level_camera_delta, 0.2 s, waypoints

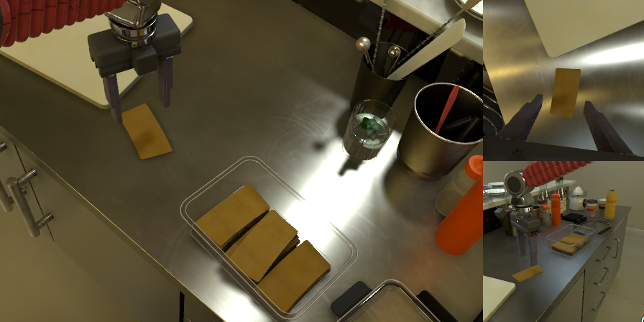R -101 721 607, 0 100 0, 87 -1 48, 76. Camera 799, 8 82 57, 100 -10 0

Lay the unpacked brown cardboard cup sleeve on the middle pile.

R500504500
